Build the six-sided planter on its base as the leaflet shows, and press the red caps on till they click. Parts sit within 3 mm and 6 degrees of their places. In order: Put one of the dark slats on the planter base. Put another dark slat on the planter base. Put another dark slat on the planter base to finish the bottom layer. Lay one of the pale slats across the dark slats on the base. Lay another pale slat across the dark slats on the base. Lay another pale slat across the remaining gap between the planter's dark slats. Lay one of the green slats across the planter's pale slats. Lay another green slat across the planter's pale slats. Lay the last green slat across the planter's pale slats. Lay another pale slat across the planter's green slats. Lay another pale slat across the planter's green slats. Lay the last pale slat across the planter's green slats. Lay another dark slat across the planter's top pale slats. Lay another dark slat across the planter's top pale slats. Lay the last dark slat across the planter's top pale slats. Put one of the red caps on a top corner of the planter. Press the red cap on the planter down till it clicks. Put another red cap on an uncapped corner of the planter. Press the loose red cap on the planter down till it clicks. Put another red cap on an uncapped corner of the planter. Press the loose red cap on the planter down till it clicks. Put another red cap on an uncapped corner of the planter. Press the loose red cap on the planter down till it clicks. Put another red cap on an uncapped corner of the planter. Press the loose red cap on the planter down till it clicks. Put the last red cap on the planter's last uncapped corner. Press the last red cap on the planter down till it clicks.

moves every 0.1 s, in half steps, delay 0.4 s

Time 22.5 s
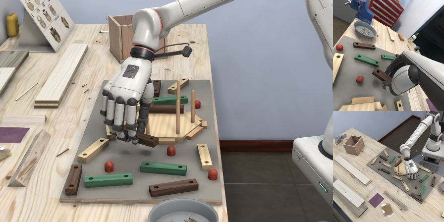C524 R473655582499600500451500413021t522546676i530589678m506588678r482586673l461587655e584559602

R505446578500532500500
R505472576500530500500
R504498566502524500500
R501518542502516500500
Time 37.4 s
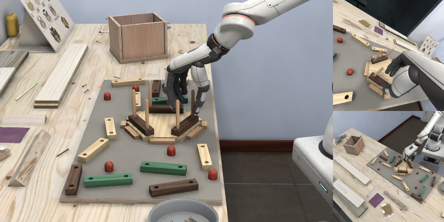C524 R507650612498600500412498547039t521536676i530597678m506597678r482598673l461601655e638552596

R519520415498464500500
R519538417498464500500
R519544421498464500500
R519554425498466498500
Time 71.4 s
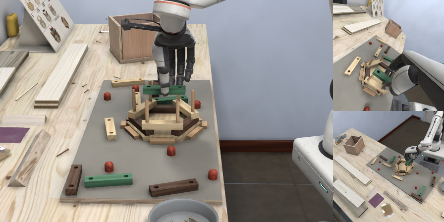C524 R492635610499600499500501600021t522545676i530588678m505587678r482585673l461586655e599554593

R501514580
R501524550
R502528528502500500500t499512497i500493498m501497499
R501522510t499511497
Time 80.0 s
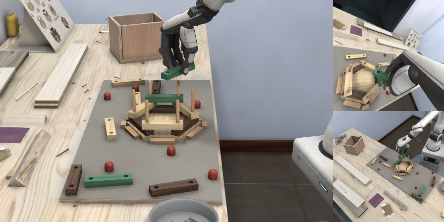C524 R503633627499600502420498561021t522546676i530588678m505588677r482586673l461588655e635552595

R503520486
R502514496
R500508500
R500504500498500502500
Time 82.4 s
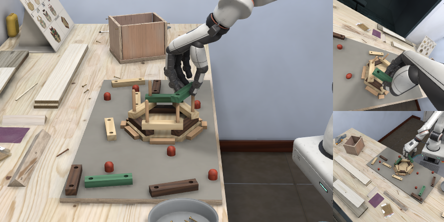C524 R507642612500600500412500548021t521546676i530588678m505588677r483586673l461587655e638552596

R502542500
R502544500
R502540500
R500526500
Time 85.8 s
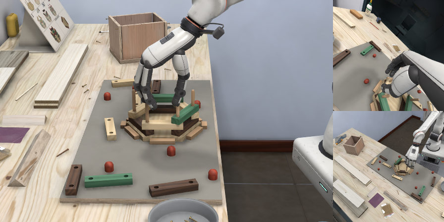C524 R490642589501600501404501473039t521536677i529597678m505597678r483598673l461601655e620551597

R474512462498462502500
R474512462496464502500
R474512462496464500500
R474512464498464500500
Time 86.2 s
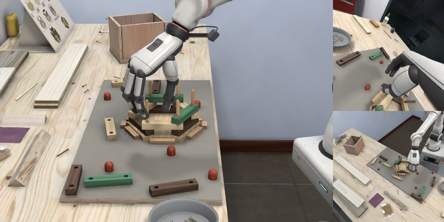C524 R484644581501600500415501447039t521536677i529597678m505597678r483598673l461601655e608552598

R474512464498464500500
R474512464498464500500
R474512464498464500500
R476514462498464500500
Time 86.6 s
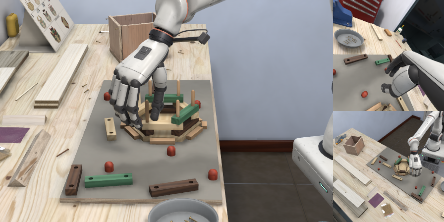C524 R478647572501600500434500425039t521536677i529597678m505597678r483598673l461601655e595555598

R476514462498466500500
R474514462498464502500
R474514462498464502500
R474516462500466500500
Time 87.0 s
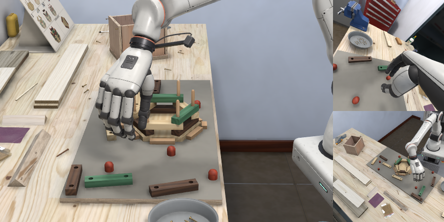C524 R472650564501600500458500409039t521536677i529597678m505597678r483598673l461601655e581561597

R472518460500464500500
R473520458498464500500
R472520460498466500500
R474522462500470500500
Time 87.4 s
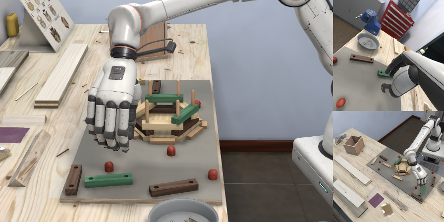C524 R466653555500600500484500401039t521536677i529597678m505597678r483598673l461601655e567569595

R478524469500474500500
R484526475500482500500
R489524485500492500500
R497518492
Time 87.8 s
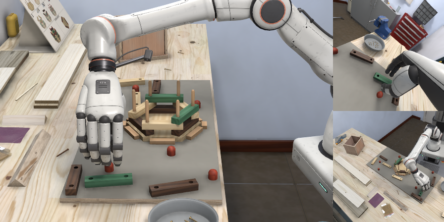C524 R460658546501600500511500401039t521536677i529597678m505597678r483598673l461601655e553584590

R500510498
R502506502
R502504502
hold
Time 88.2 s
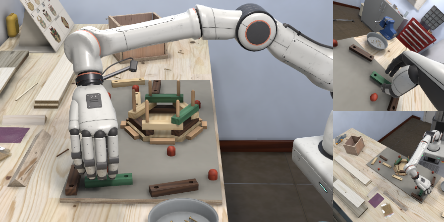C524 R457664542501600500520500402039t521536677i529597678m505597678r483598673l461601655e547592588

hold
hold
hold
hold
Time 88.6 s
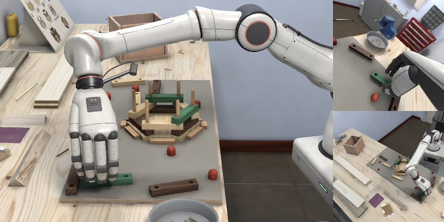C524 R457665542501600500520500402039t521536677i529597678m505597678r483598673l461601655e547592588

R502496502
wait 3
R502516500498500502500t500506500i500495500m500495500r500494500l500494500
R502530500i500489500m500490500r500489500l500489500
R502528502t500506500m500495500r500494500l501495500
R500516500t500505500m500495500r500495500l501495500
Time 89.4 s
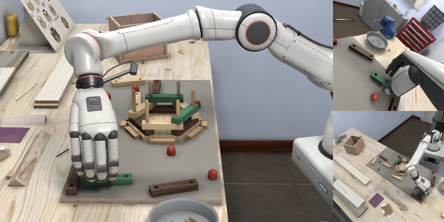C524 R457665542501600500520500402039t521536677i529597678m505597678r483598673l461601655e547592588

R502508500t500501500i500499500m501500500r500497500
Rt500506498i500497499m500498499r500494500l500494500
Rt501512496i500493498m500498499
Rt501515496i500492498m500497499l500497500
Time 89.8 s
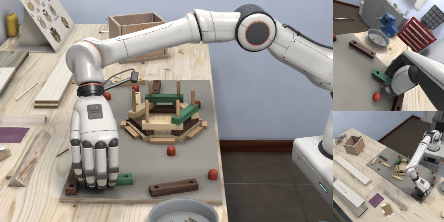C524 R457670542500600499520499402024t522542677i529588678m505589678r483589673l461593655e547592588

Rt501515496i500492498m500497499r500496499
R502498500t501515496i500491497r500496498
R502484502m500497499l500498500
R504466506500504500500t501513497i499492498r500497499
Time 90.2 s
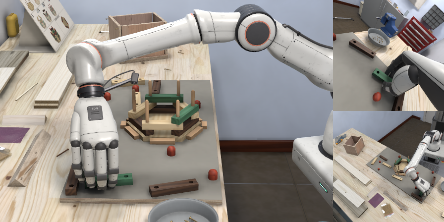C524 R457671542500600499520499402021t522544676i530587678m506587677r482585673l461587655e547592588

R508454527500514500500r500498499l500499500
R513454549500526500500
R516460565500532500500t500512497
R518462567498534500500t500511497m500498500r500499500
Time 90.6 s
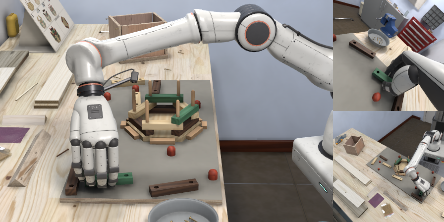C524 R458666543500600499517499401021t522544676i530587678m506586677r482584673l461585655e548591588

R518462569500536500500t499510497i500493498
R518464567500534500500t499509498m500499500
R520466567500534500500i500494498
R520468569502534500500t500508498
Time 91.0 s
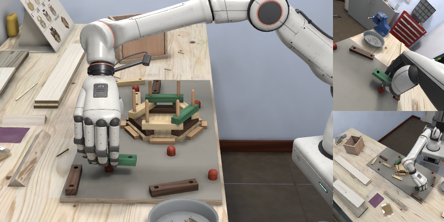C524 R461658557500600499492499400021t522544677i529587678m505586677r482584673l461585655e558577595

R518466567502534500500t500508498
R518468567502534500500i500495499
R518470565500534500500
R518470567500534500500
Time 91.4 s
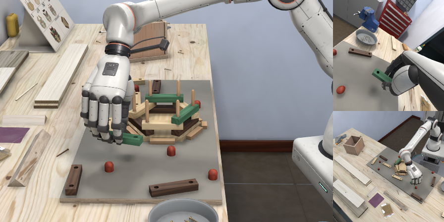C524 R464652570500600499469499405022t522544677i529587678m505586678r482584673l461585655e571567600

R518470569502534500500
R520470569502534500500t499507498
R521470574502534500500t499506498
R521470574502534500500
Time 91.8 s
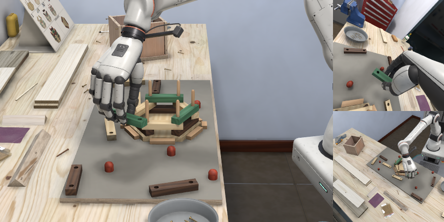C524 R468644587500600498442498418022t522543677i530587678m505586678r482584673l461585655e582561603

R520474569502530500500t500507498
R518480563502524500500t500509498
R513492549502516500500t500510498i500495498
R510502533502510498500
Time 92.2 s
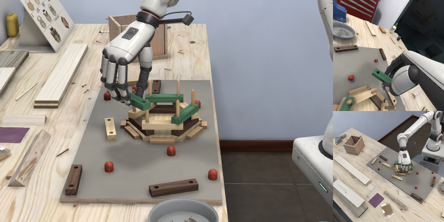C524 R471639601499600498425498434022t521543676i530587678m505586678r482584673l461585655e592556604

R505508516i500494498
R502508504
R502506500
R502504498
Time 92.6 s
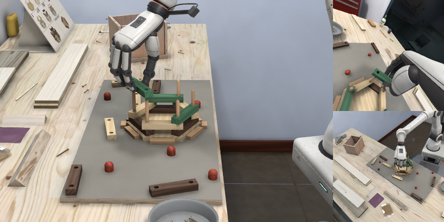C524 R474637612499600499416499446022t521543677i530587678m505586678r482584673l461585655e597555605

hold
R502502500
hold
hold
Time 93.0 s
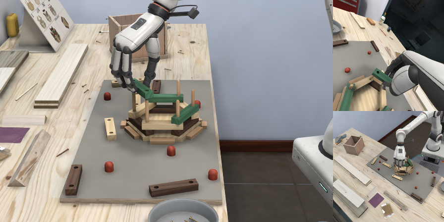C524 R474639613500600499416499446022t521543677i530587678m505586678r482584673l461585655e596555605

hold
R500500498500502500500
R500504498498504500500
R500508500
R502510500
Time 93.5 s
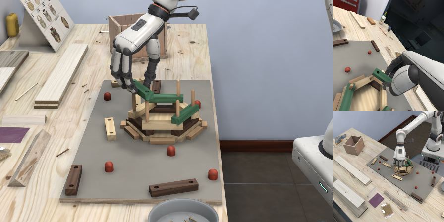C524 R474639613500600499416499446022t521543677i530587678m505586678r482584673l461585655e596555605

R502512500
R502514500
R502520500
R502526500
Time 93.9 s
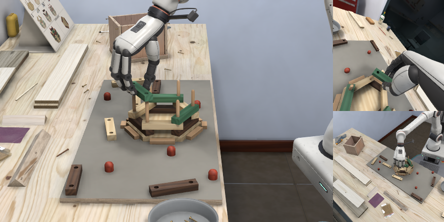C524 R474641613500600499415499447022t521543677i530587678m505586678r482584673l461585655e596555605

R502536500
R500542500m500498499r501498499
R500544500
R502538500
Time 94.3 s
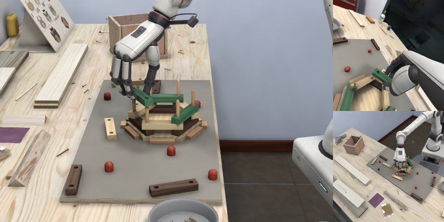C524 R474646613500600499415499447022t521543677i530587678m505586678r482584673l461585655e595556606

R502528500
R502516500
R502508500
R502504500
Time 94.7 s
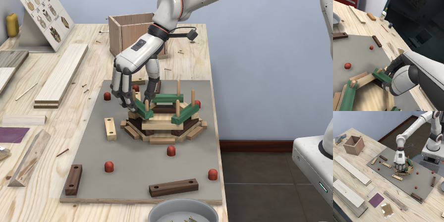C524 R474656613500600499415499447021t522543677i530587678m505586677r483584673l461585655e592557607

hold
hold
R502502500t500505499i500497499m500499500r500499500
Rt501500500i500500501m500500501r500500501
